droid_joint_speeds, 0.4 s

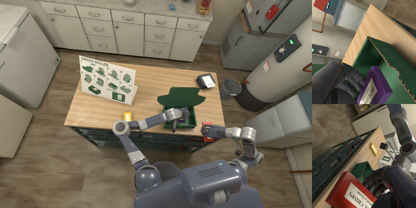R joints 67 72 -37 126 109 -99 -39, 338 -191 1074, 43 0 -90, 0 100 0, 53, tips 15 12 124, 21 80 125, 5 81 125, -12 81 122, -27 76 110. L joints 24 89 -85 96 79 -52 -26, 502 -54 969, 45 -1 -89, 2 100 0, 48, tips 15 -16 124, 20 -79 125, 5 -77 125, -12 -71 122, -27 -74 109. Torso joints 520. Base. Camera 88 239 1972, 45 -10 -89, -4 -100 9

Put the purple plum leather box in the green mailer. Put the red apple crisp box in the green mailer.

[0.00, -0.01, 0.00, 0.00, 0.00, 0.00, 0.00, 0.60, 0.000, 0.000, 0.000, 0.000, 0.000, 0.000, 0.000, 0.000, 0.000, 0.000, 0.000, 0.000, 0.000, 0.000, 0.000, 0.00, -0.27, -0.25, -0.05, -0.29, 0.22, 0.00, 0.66, 0.000, 0.000, 0.000, 0.000, 0.000, 0.000, 0.000, 0.000, 0.000, 0.000, 0.000, 0.000, 0.000, 0.000, 0.000, 0.001, 0.000, 0.000, 0.000]
